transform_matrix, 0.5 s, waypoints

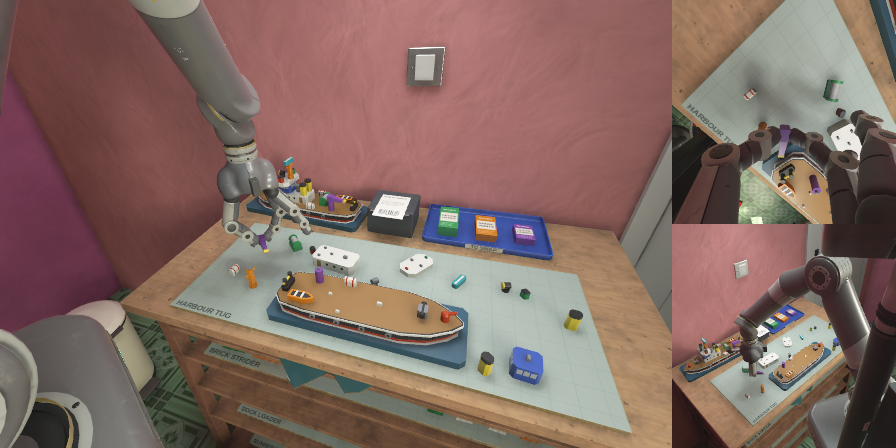R 468 296 111, 1 -1 -100, 97 -26 2, 8, tips 0 -16 175, 30 96 176, 0 16 177, -30 97 176. Base. Camera 191 -269 505, 56 64 -53, 73 -68 -5
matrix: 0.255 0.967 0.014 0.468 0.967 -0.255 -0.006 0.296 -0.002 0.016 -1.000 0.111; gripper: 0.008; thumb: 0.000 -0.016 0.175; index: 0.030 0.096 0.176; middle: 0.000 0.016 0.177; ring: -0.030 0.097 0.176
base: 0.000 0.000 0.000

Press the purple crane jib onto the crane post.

matrix: 0.789 0.615 0.013 0.477 0.615 -0.788 -0.022 0.256 -0.003 0.025 -1.000 0.125; gripper: 0.000; thumb: 0.000 0.012 0.160; index: 0.030 0.095 0.176; middle: 0.000 -0.028 0.150
